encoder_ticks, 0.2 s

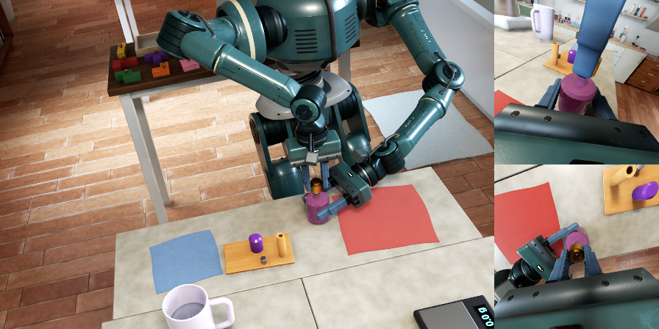R joints -54 142 42 102 -65 62 -119, 465 -224 104, 0 1 -100, -25 -97 -1, 27. L joints 58 3 -83 67 -51 25 -75, 466 -232 38, 3 -97 -26, -100 -3 0, 54. Torso joints 430. Base. Camera 1345 -633 904, -77 23 -60, 37 92 -13
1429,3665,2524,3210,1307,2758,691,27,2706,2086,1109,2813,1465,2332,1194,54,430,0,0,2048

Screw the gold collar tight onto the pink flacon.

1430,3661,2522,3213,1305,2756,690,0,2706,2085,1109,2813,1465,2332,1194,44,430,0,0,2048
